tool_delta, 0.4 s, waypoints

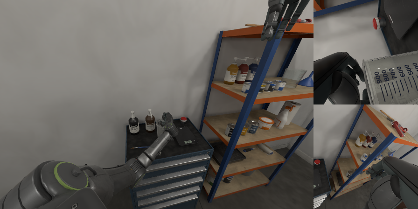R 368 -32 445, 0 100 0, 62 0 79, 114, tips 18 -13 147, 25 124 148, 5 125 149, -15 125 145, -33 123 122. L 36 567 821, -65 34 68, -68 13 -72, 10, tips 21 -36 128, 21 -75 130, 7 -52 88, -12 -48 78, -25 -47 71. Camera 731, 0 45 89, 100 0 0

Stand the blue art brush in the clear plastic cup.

R500500500500500500500 L466541482488519490499t500499501i500500500m500500500r500500499l500500500
